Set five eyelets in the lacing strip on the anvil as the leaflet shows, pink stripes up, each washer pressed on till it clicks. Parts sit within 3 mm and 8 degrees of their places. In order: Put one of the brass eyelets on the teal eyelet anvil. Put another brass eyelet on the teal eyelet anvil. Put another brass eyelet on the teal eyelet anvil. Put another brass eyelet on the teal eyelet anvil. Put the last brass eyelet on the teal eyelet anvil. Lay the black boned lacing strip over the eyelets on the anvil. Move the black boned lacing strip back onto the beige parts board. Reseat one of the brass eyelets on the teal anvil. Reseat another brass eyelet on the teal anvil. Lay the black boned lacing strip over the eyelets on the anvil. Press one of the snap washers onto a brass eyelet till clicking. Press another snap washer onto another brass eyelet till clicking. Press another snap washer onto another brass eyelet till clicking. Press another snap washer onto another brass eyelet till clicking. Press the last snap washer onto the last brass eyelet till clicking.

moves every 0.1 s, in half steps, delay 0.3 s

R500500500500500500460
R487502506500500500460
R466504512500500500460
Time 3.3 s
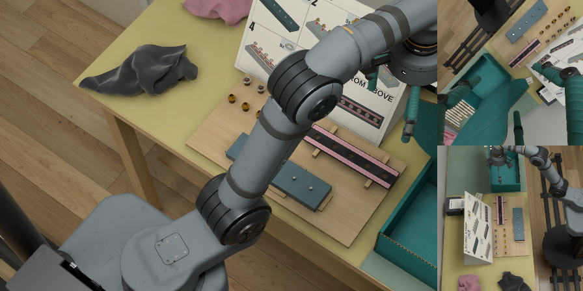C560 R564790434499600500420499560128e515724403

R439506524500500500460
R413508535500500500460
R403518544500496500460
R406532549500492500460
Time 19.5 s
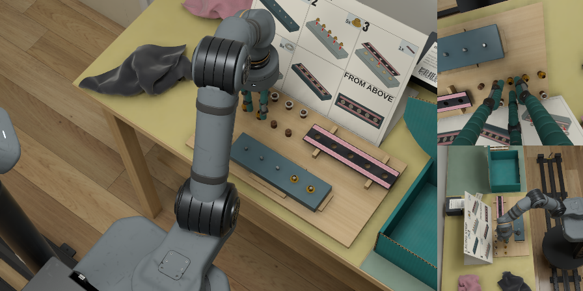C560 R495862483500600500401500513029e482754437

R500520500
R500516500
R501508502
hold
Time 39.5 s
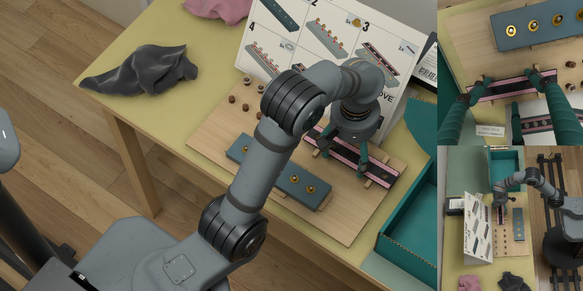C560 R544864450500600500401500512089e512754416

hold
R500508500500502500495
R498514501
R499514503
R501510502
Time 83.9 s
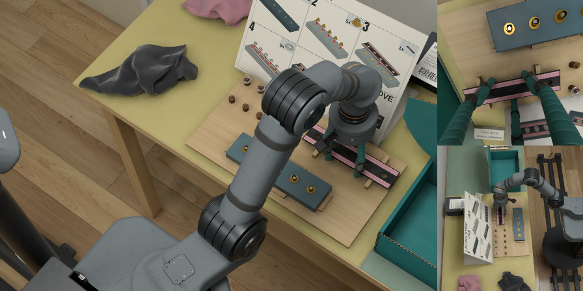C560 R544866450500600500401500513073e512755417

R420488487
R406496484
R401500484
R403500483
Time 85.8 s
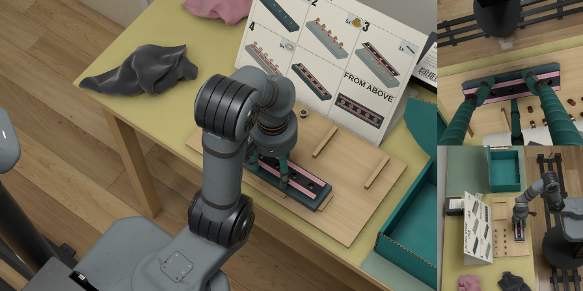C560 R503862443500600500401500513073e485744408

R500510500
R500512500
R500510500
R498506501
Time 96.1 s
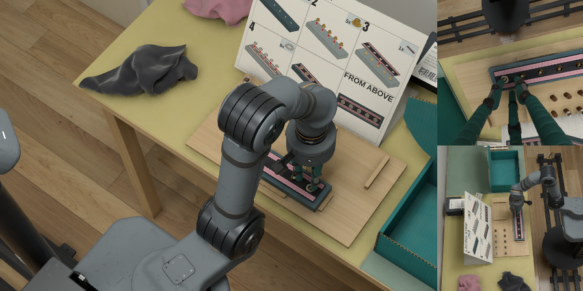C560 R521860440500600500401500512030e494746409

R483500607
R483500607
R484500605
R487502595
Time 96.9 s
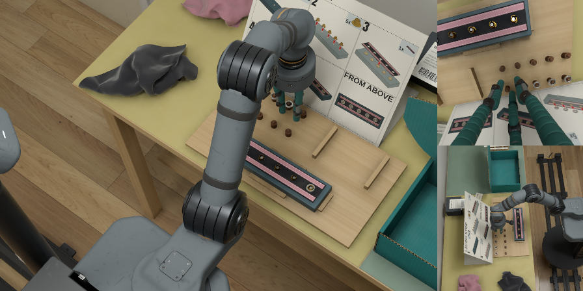C560 R513861484500600499401500512030e492759439

R501506502
hold
hold
hold
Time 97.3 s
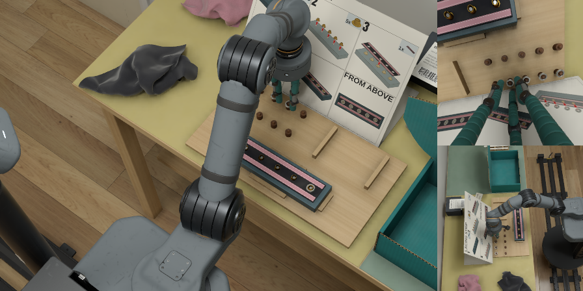C560 R513864490500600499401500512030e492762442

R502508499500500500496
R500514500
R500514500
R498510501
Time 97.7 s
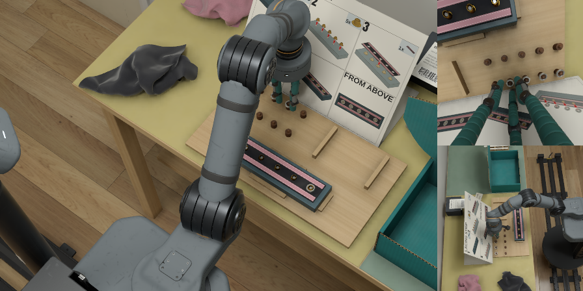C560 R513864490500600500401500512030e493762442

hold
R500502500
hold
R500500500500500500484
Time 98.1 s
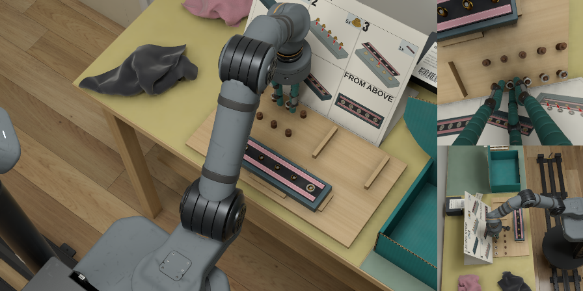C560 R512867490500600500401500512026e493762443

hold
hold
hold
hold
hold
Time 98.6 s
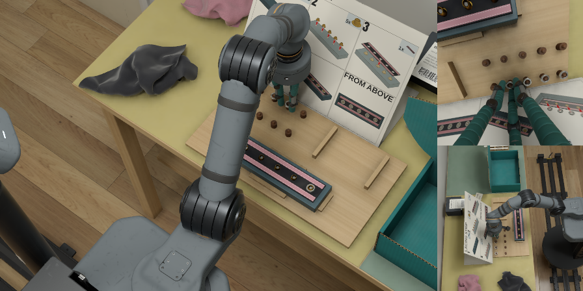C560 R512867490500600500401500512020e493762443

hold
hold
hold
hold
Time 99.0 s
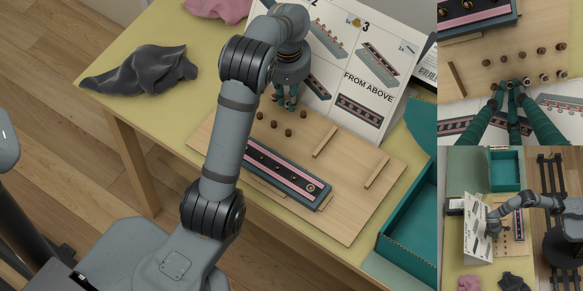C560 R512867490500600500401500512019e493762443

R500492500
R501484497
R500474489
R500470476
R500476445
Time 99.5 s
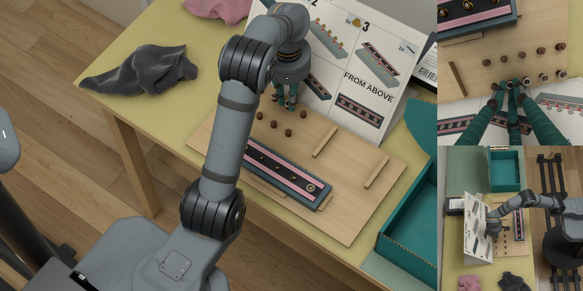C560 R512865489500600500401500512019e492762442

R500488415
R500496398
R499500392
R499500392
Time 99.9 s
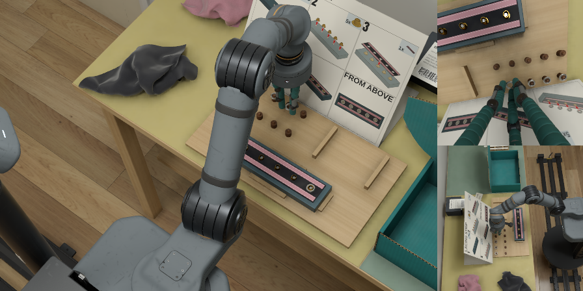C560 R513860479501600501401501512019e492754433

R500500393
R501500395
R501502402
R501504426
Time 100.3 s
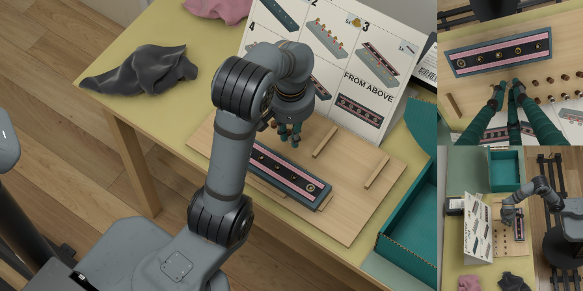C560 R513860453501600501401500512019e491747416

R499506452
R499506478
R499504494
R500502500
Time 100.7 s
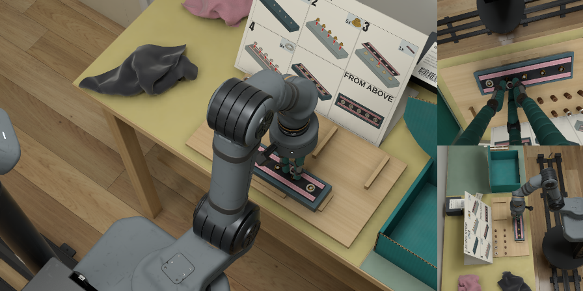C560 R513861439500600501401500512019e490744405

hold
hold
hold
hold
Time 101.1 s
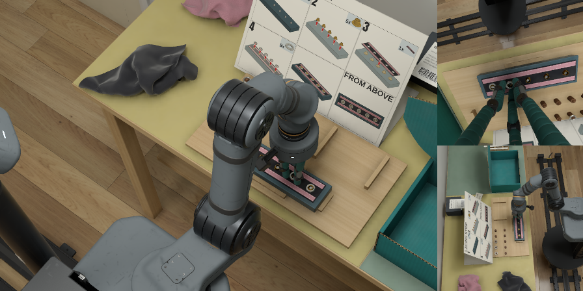C560 R513861438500600500401500512019e490744405

R500502500
hold
R500506500
R500510500
R500510500
R500506500
hold
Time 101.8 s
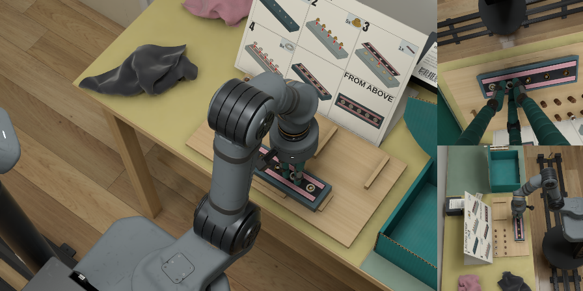C560 R513863438500600500401500512019e491744406

hold
R500506500
R500512500
R500516500
R500518500
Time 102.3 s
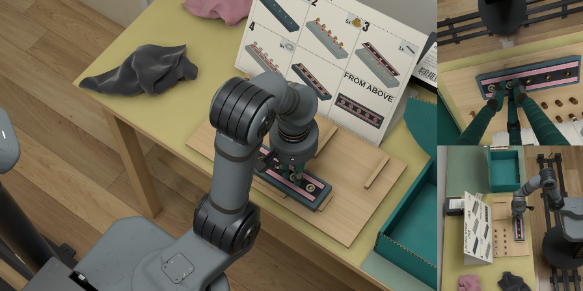C560 R513863438500600500401500512019e491744407

R500518500
R500516500
R500506500
R500494500
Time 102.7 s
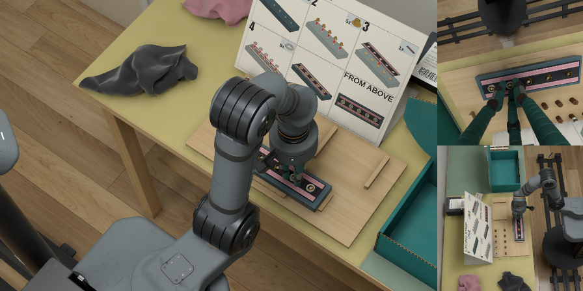C560 R513864438501600500401500512019e492744407

R500492500
hold
hold
hold
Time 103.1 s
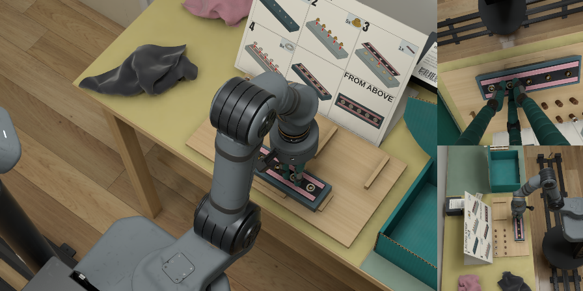C560 R513863438500600500401500512019e491744406

hold
hold
R500504500
R500508500500500500511
R500506500
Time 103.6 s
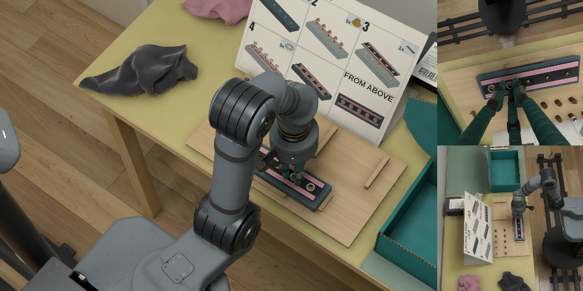C560 R513863438500600500401500512019e491744406

hold
hold
hold
hold
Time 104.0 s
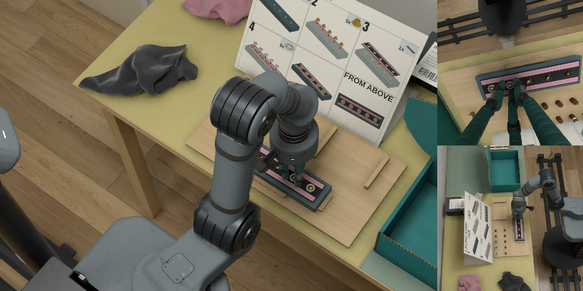C560 R513864438500600500401500512029e491744407

R499500503
R498490512
R497478528
R492480558
R488492588
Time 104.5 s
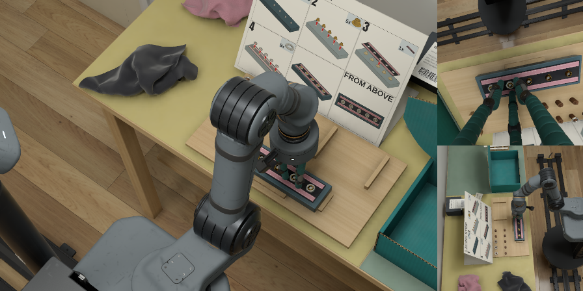C560 R513863439500600500401500512030e491744407

R484500605
R485502607
R485500607
R485500607
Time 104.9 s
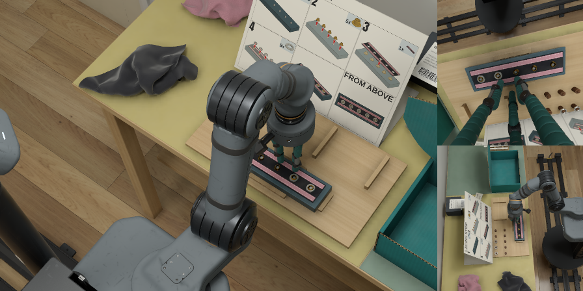C560 R511860453500600499401500512030e490747417

R485500607
R486500604
R488502594
R490506578
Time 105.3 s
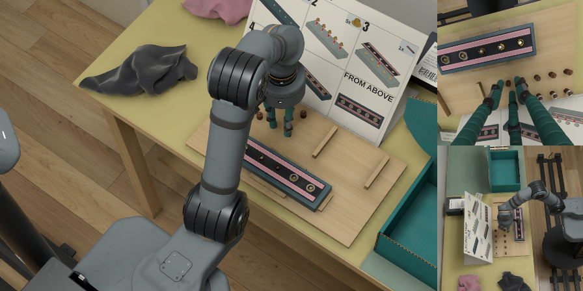C560 R507860476500600499401500512030e488754433

R494514551
R498520525
R501514506
R501506502
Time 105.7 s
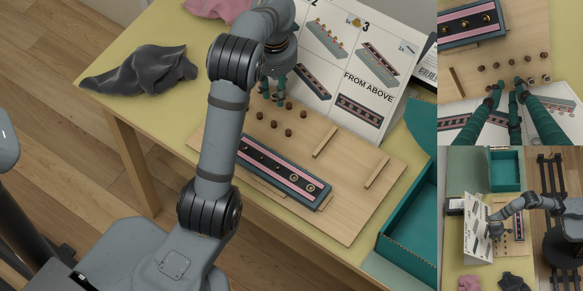C560 R504862495500600499401500512030e487762445

hold
hold
hold
R502508499500500500496
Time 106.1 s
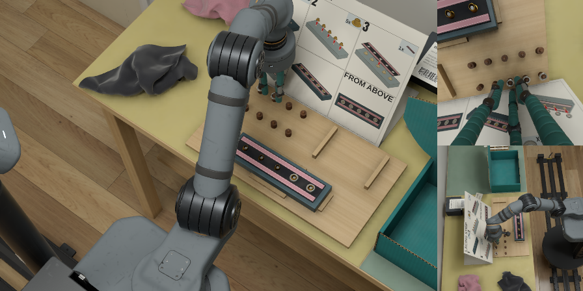C560 R504864496500600500401500512030e487763446

R500514500
R500514500
R500510500
hold
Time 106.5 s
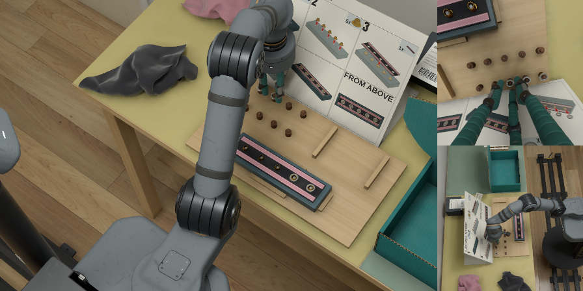C560 R504865496500600500401500512026e488764447

hold
hold
R500500500500500500484
hold
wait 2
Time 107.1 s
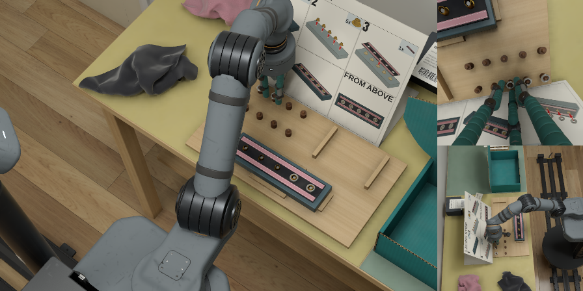C560 R504867496500600500401500512026e488764447

hold
hold
hold
hold
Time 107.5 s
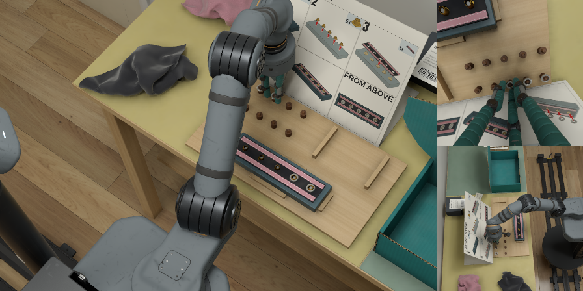C560 R504867496500600500401500512020e488764447

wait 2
R500492500
R500484500
R501474491
R500470476
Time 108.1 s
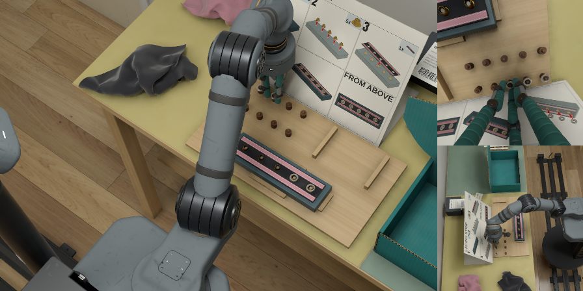C560 R504867496500600500401500512019e488764447

R499476446
R499488416
R498496399
R499498392
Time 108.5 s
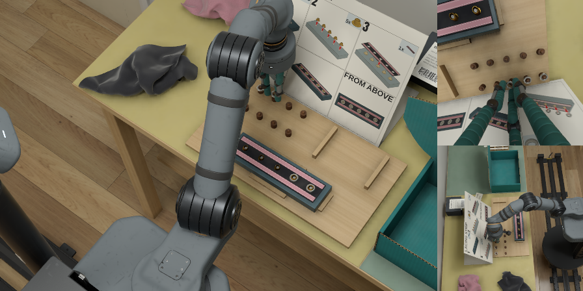C560 R505861493501600500401500512019e487759441

R499500392
R497500392
R498500394
R497502403
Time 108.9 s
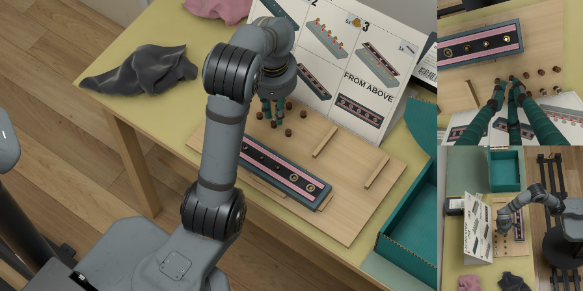C560 R504860471501600501401501512019e487749425

R499504426
R499508452
R499508477
R499504494
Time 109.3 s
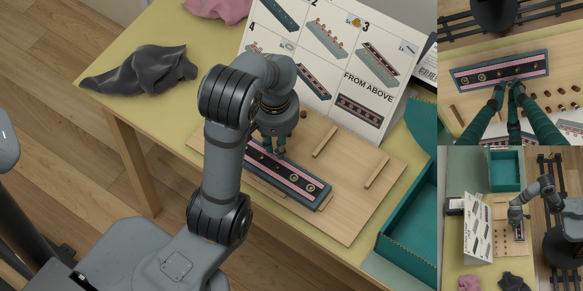C560 R504860448501600501401500512019e486744410

hold
hold
hold
hold
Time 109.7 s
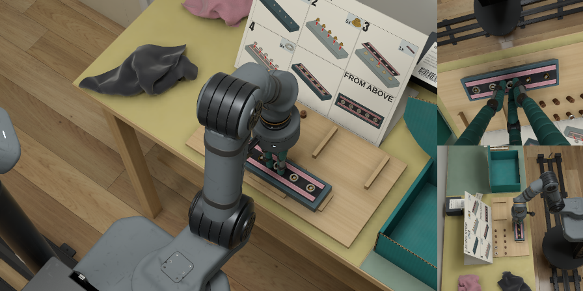C560 R504861445500600500401500512019e486744409

hold
R500502500
R500504500
R500506500
R500508500
R500508500
R500506500
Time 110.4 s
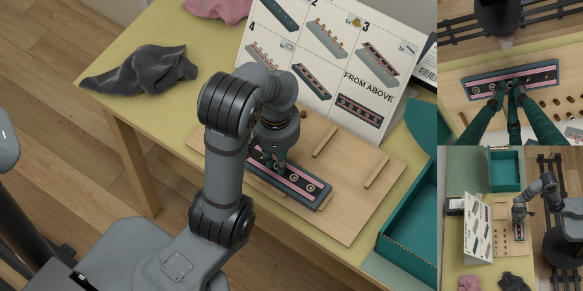C560 R504862445500600500401500512019e486744410

hold
hold
R500508500
R500512500
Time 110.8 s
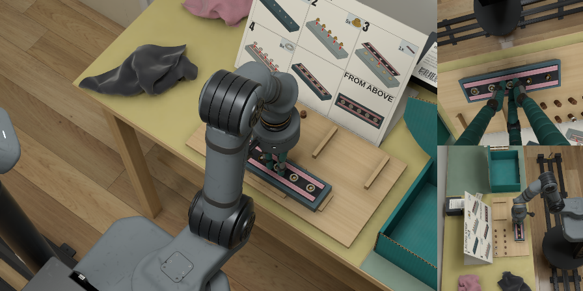C560 R504863445500600500401500512019e486744411

R500516500
R500520500
hold
R500516500
R500506500
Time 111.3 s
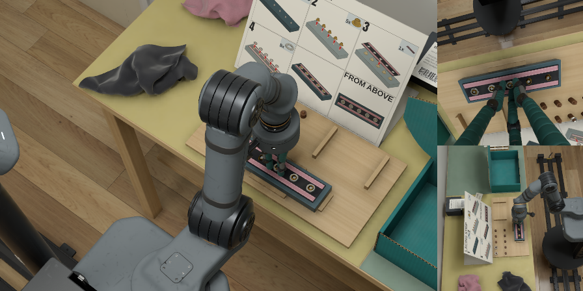C560 R504864445501600500401501513019e487745411

R500494500500500500500
R500492500
hold
hold
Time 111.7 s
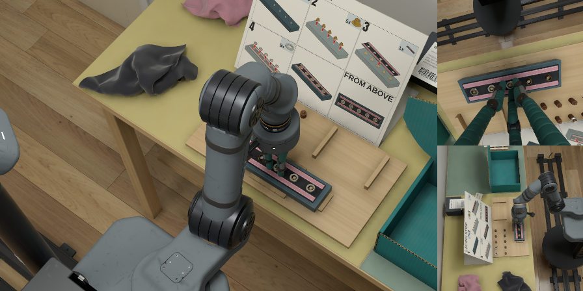C560 R504863445500600500401500513019e486745411

hold
hold
R500498500
hold
